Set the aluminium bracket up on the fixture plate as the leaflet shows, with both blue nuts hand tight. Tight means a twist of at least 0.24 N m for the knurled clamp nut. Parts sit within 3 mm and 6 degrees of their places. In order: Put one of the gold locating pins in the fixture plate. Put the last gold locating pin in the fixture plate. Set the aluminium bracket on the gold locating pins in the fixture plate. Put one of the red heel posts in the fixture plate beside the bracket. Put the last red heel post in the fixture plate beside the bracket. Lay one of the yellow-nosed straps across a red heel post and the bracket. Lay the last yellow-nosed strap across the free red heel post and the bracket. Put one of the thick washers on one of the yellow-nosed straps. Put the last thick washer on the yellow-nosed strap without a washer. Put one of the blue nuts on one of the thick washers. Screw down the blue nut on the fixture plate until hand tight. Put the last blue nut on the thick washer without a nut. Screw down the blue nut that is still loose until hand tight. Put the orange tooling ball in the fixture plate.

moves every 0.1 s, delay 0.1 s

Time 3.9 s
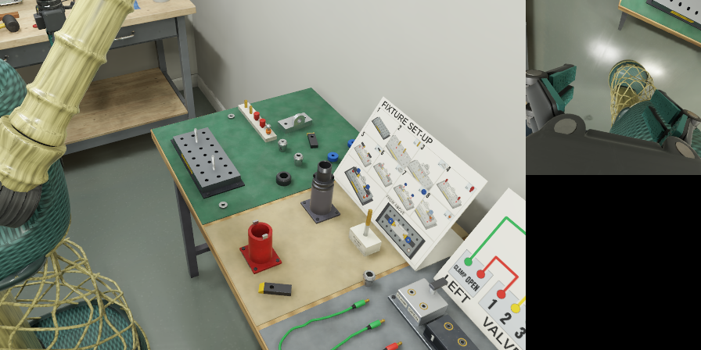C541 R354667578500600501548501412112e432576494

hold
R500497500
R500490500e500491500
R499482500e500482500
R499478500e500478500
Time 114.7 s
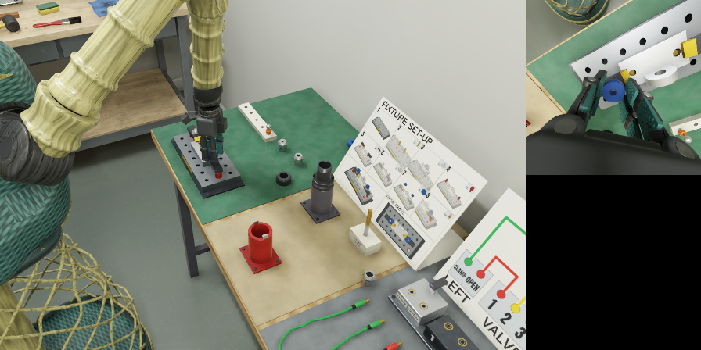C541 R460734548499600501548499588033e461568496

R500499500499554499500
R499499500498553499500
R499499500499554499500
R500499499499553500500
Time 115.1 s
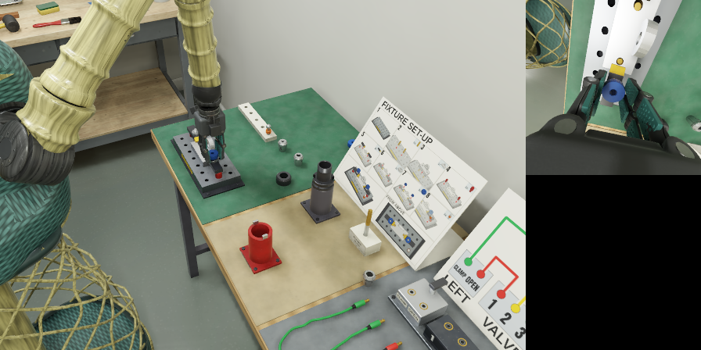C541 R460734548500600500597500524033e448564507

R500499500499535500500
R500498499499513499500
hold
R500499500500500500500
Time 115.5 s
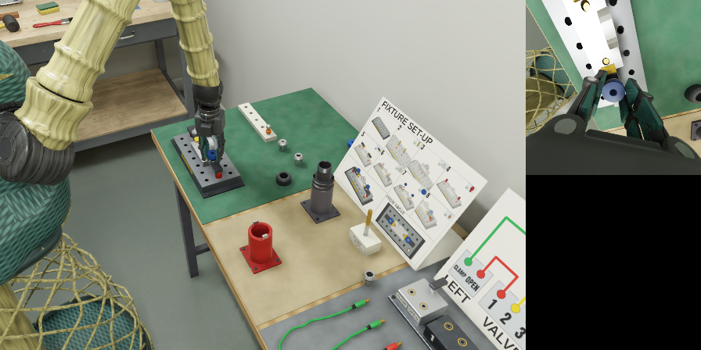C541 R460734548500600500598500482033e444563511

hold
R500499500500499500515
R500499500500499500508
hold
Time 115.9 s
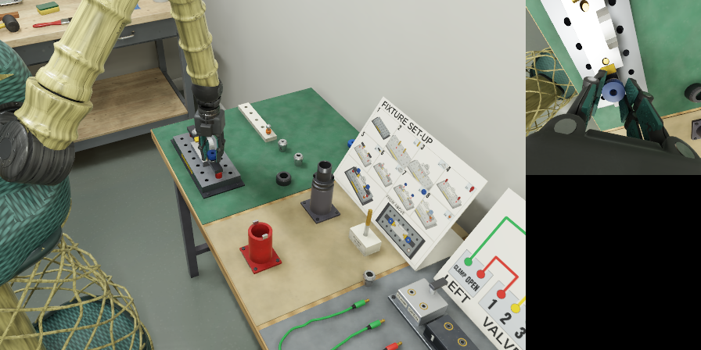C541 R460734548500600500598500482041e444563511

hold
R499499500500499500500
R499499500500482500500
R499500500500460501500
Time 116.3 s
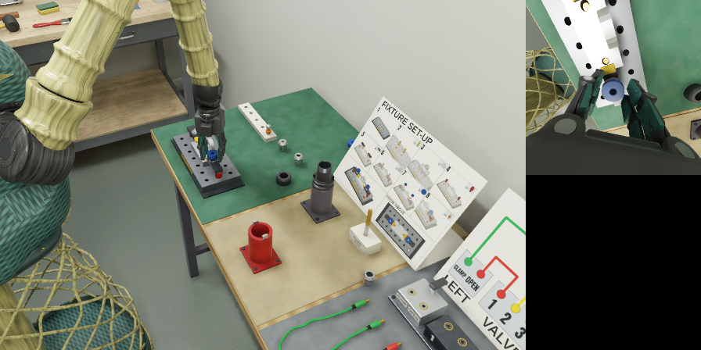C541 R460733548500600500599500486041e445563510

R500501499500448501500
R501500499501446501500
R500500500501446500500
R499500501500446500500e526510477
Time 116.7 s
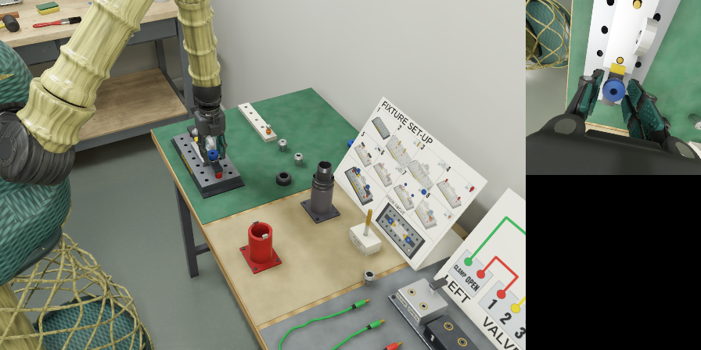C541 R460734548500600500581500559041e457566499

R499500501500446500500
R500499501500447501500
R500500500500446501500e531518470
R500500499500446501500
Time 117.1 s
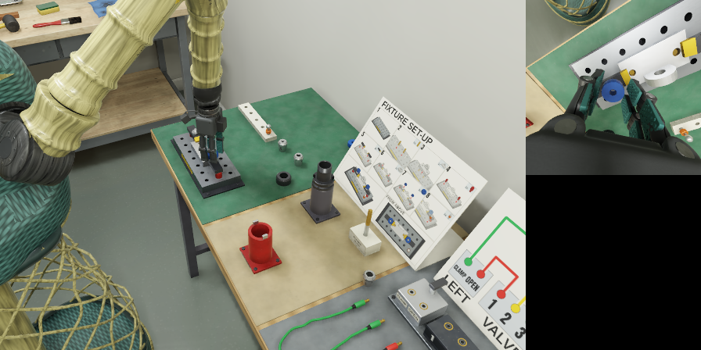C541 R460733548500600500512500599041e470573487

R499500500500446501500
R500500501501446500500
R500500500501446500500e520518480
R500500500500446501500
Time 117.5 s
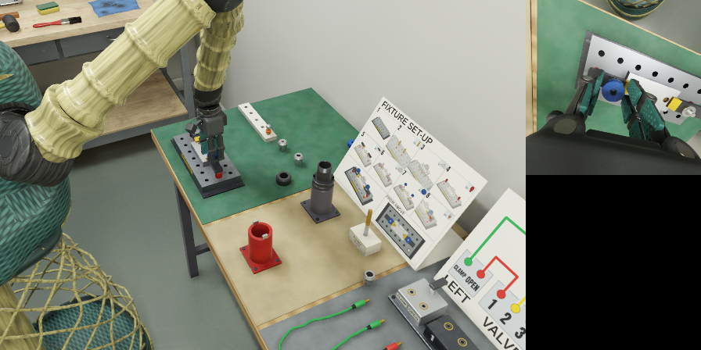C541 R460734548500600500435500576041e481582477

R499500501500447501500
R499500500500448501500
R500499500500449500500
R499500500500449500500
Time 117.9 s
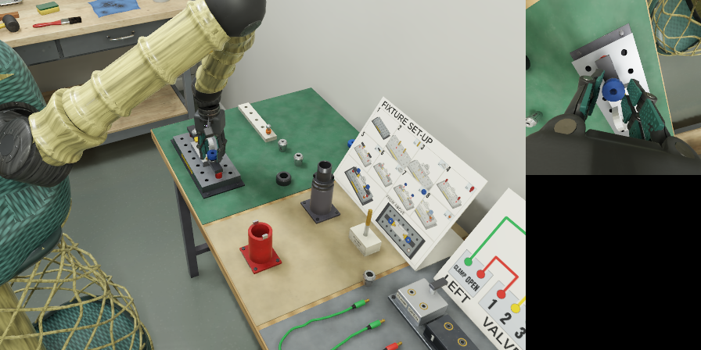C541 R460733548500600500400500506041e488590469

R499500501500448501500
R500500500500448501500e508512490
R500500500500448501500
R499500500500449500500
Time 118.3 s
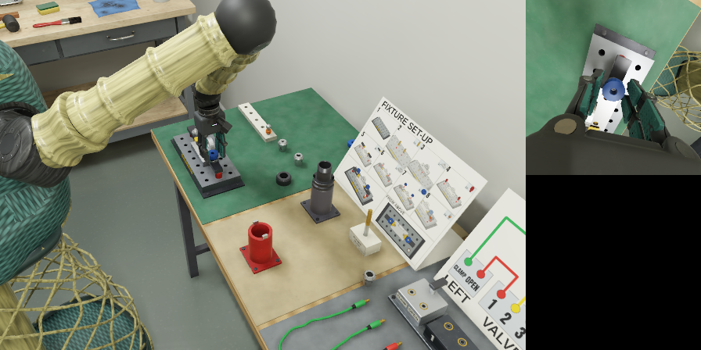C541 R460734548500600500426500433041e491595465

R499500501501449500500
R499500500500448501500
R500500500500448501500
R500500501500449500500
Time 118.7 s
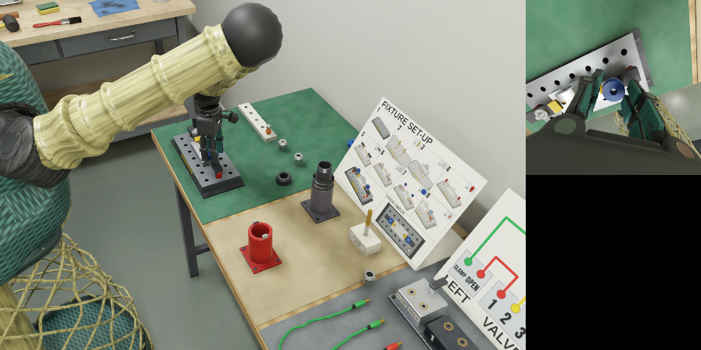C541 R460734548500600500484500401041e494599462

R500500500500449500500
R499499500500448501500
R499500500500453500500
R500500500500473500500
